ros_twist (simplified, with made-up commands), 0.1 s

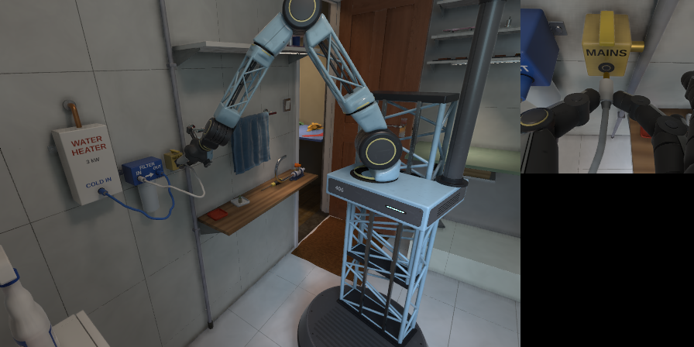R 529 -584 1110, 19 -79 -58, -98 -21 -2, 12, tips 0 -20 175, 30 95 177, 0 15 177, -30 94 176. Base. Camera 914 478 1467, -55 -75 -36, -80 60 -4

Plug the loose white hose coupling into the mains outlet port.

twist: {linear: {x: 0.000, y: 0.000, z: 0.000}, angular: {x: 0.00, y: 0.00, z: 0.00}}
gripper: {position: 0.000}
thumb: {thumb_x: 0.000, thumb_y: 0.000, thumb_z: 0.000}
index: {index_x: 0.000, index_y: 0.000, index_z: 0.000}
middle: {middle_x: 0.000, middle_y: 0.000, middle_z: 0.000}
ring: {ring_x: 0.000, ring_y: 0.000, ring_z: 0.000}
cmd_vel: {linear: {x: 0.000, y: 0.000}, angular: {z: 0.00}}
